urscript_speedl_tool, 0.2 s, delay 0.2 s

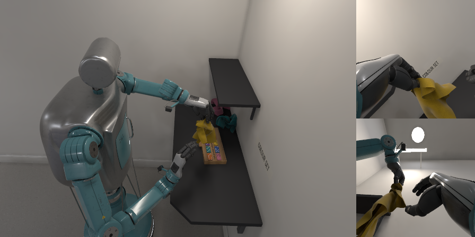R 87 688 675, 74 -20 64, -5 -97 -25, 42, tips 15 18 124, 21 75 125, 4 75 125. L 146 599 762, 46 88 -11, -86 47 20, 0, tips 10 -39 124, 21 -47 125, 4 -52 126. Base. Camera 961, 2 61 79, 100 -3 0

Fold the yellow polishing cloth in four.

speedl(in_tool([0.003, -0.006, 0.033, -0.24, -0.04, 0.57]), a=5) # right
rq_move(144) # right
set_thumb([0.000, 0.000, 0.000]) # right
set_index([0.000, 0.000, 0.000]) # right
set_middle([0.000, 0.000, 0.000]) # right
speedl(in_tool([0.000, 0.000, 0.000, 0.00, 0.00, 0.00]), a=5) # left
rq_move(255) # left
set_thumb([0.000, 0.000, 0.000]) # left
set_index([0.000, 0.000, 0.000]) # left
set_middle([0.000, 0.000, 0.000]) # left
set_base([0.000, 0.000, 0.00])
